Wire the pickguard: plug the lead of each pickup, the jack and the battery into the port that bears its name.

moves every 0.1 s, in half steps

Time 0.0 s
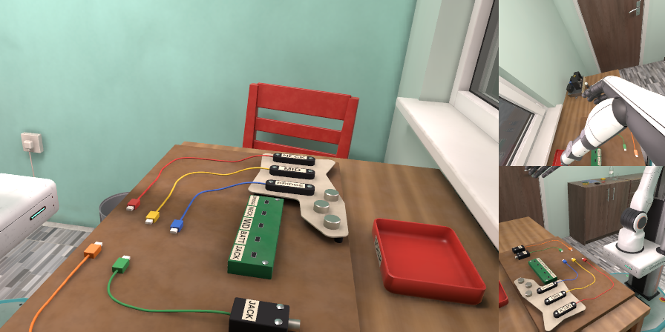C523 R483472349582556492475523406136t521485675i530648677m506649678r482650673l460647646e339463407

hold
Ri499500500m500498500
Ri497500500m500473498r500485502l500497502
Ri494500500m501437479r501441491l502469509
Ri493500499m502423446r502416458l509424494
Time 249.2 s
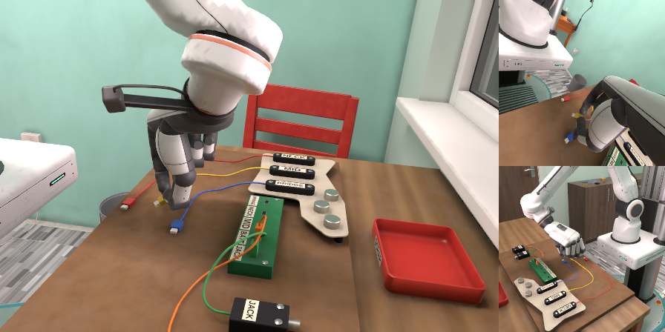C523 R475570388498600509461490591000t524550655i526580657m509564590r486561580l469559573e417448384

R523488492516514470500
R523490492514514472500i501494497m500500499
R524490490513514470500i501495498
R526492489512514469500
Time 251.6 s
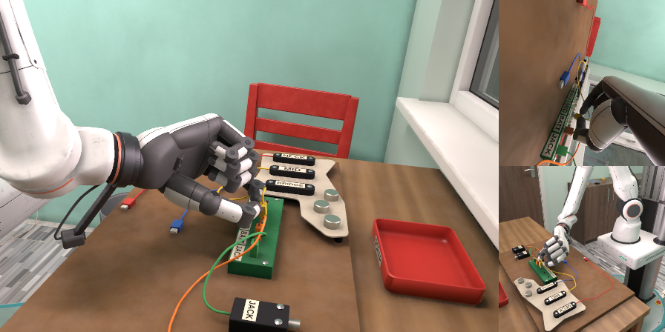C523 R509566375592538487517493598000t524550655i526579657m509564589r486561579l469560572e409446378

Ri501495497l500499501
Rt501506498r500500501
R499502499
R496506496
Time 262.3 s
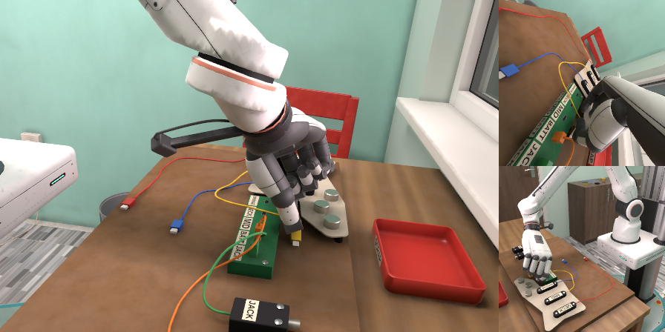C523 R523574382542591496510500600003t524549654i525586657m509561605r486557593l470556584e421451383

R494498497t500504500i501495500
R494498497t500503500i501495499
Ri501495499
Rt500503500i500495500
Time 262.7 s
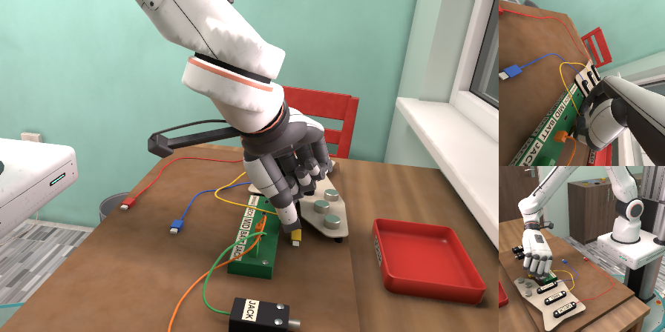C523 R522574382542591496510500600000t524552654i526580656m509561605r486557593l470556584e420450383

Rt500503500i500496500
Rt500504500i500496500
Rt500504500i501495500
Rt500504500i501495500
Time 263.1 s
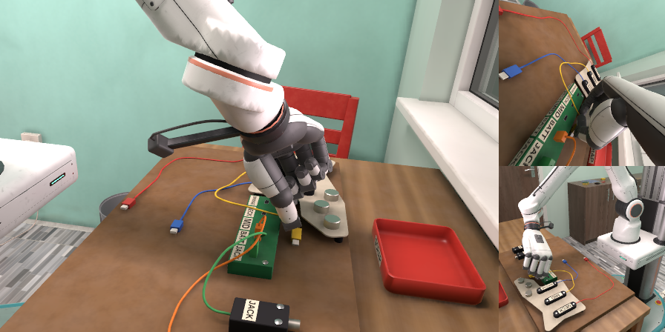C523 R522574382542591496510500600000t524556655i527575657m509561605r486557593l470556584e420450383

Rt500504500i501495499
Rt500505500i500495499
Rt500505499i500496498
Rt500502498
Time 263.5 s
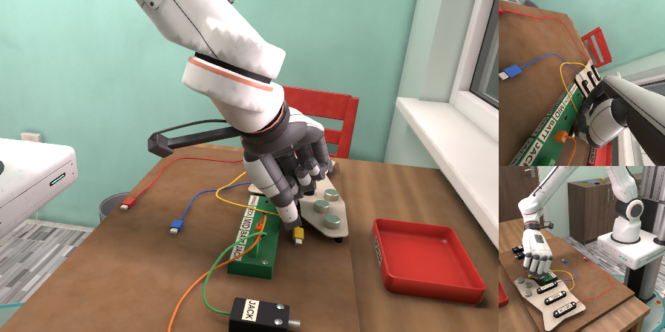C523 R522574382542591496510500600000t524558656i526575658m509562605r486557593l470556584e420450383

Rt501505497i501494496m500500497r500500498l500500498
Rt501507496i502492495m500499495r500500496l501500496
Ri502492495r500500496
Rm500500495r500500496l501501496
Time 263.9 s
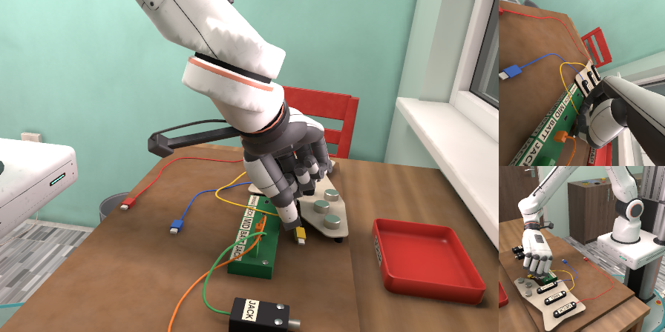C523 R522574382542591496510500600000t524557655i527574658m509561601r486557590l470556581e420450383

Rm500500495r500500496l501501496
Rr500500496
Rm500500496r500501496l500501497
Rm500500496r499501496l500501497
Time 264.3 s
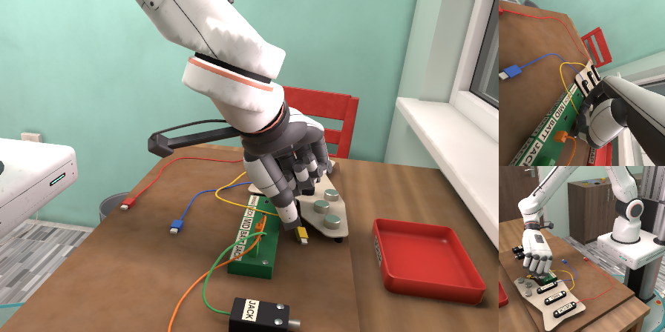C523 R522574382542591496510500600000t524557655i527574658m509561595r486557584l470557576e420450383

Rm500500496r499501496l500501497
Rm500501496l500501497
Rr500502498
Rm500502498r500502498l500501498
Rm500502498
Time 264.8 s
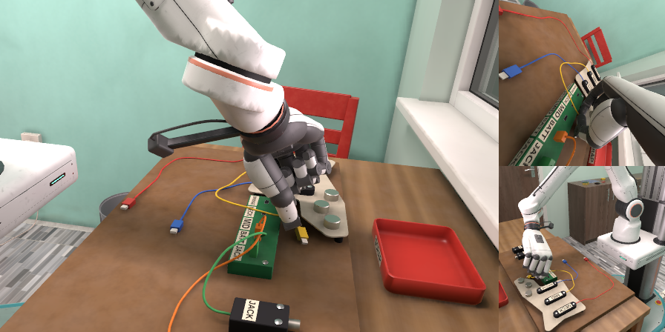C523 R522574382542591496510500600000t524557655i527574658m509562590r486559581l469559573e420450383

R500494500r499502499
R500490500
R497486500
R497482500r500501499
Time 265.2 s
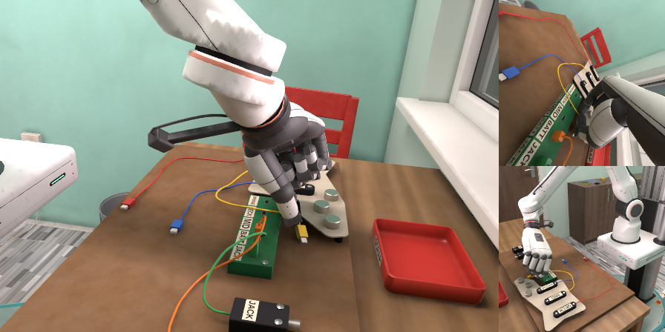C523 R522573382542591496510500600000t524557655i527574658m509564589r485561580l469559572e420450383

R497480500
R499482499
R500488500
hold
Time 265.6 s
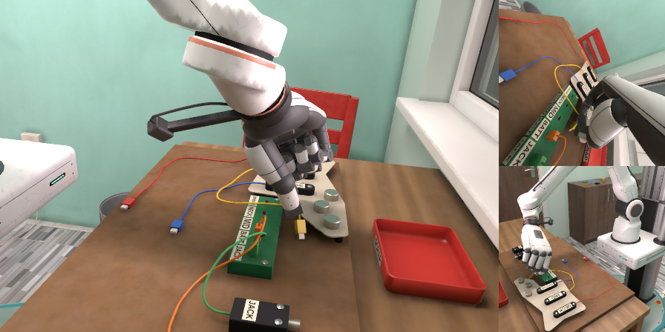C523 R522569382542591496510500600000t524557655i527574658m509564589r486561579l469559572e418449383

hold
R497492497
R497484497
R497476494
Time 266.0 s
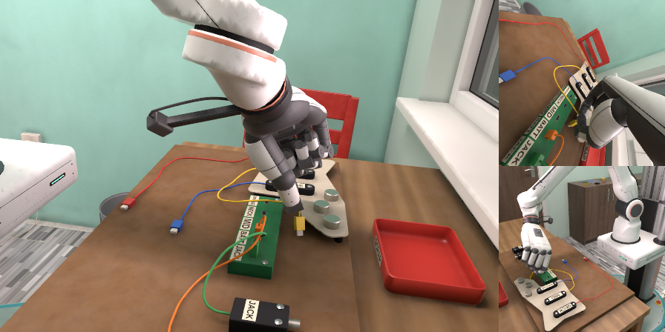C523 R522567382542591496510500600000t525557655i527574658m509564589r486561579l469559572e417449384

R497474494
R496472496
R493470496
R492470494
